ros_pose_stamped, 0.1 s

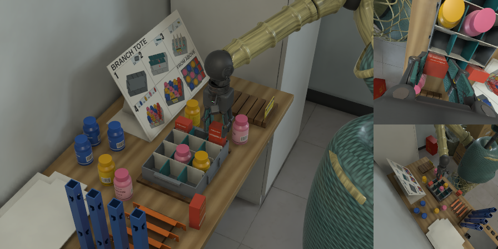R 518 190 132, -2 0 -100, 83 55 -1, 48. Base. Camera -461 813 1187, 66 -34 -67, -47 -88 -1
pose: {position: {x: 0.5184, y: 0.1896, z: 0.1315}, orientation: {x: -0.472, y: -0.882, z: 0.005, w: 0.007}}
gripper: {position: 0.0481}
base: {forward: 0.0000, left: 0.0000, turn_left: 0.000}

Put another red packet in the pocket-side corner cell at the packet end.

pose: {position: {x: 0.5176, y: 0.1900, z: 0.1059}, orientation: {x: -0.472, y: -0.881, z: 0.004, w: 0.006}}
gripper: {position: 0.0460}
